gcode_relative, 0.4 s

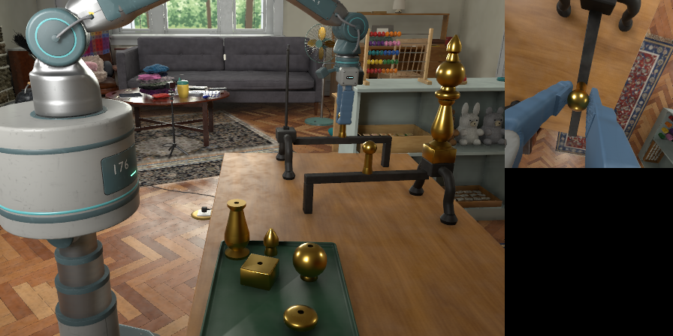R 642 375 138, -1 0 -100, -27 96 0, 28. Base. Camera 765 -894 439, -27 90 -34, 96 29 0

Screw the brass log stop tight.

G91 G1 X11.3 Y-2.1 Z0.7 A0.2 B-0.3 C-46.4 S0.0
